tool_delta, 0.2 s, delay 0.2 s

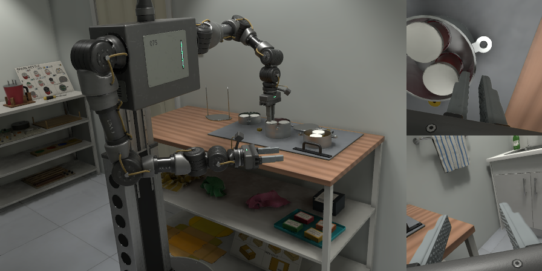R 224 506 1264, 100 0 2, 2 0 -100, 64. L 284 529 1782, 0 100 0, -69 0 -72, 14. Base. Camera 1438, -2 32 95, 100 7 0

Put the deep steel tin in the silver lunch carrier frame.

R500500500500500500500 L500500528500500500500 B500500500
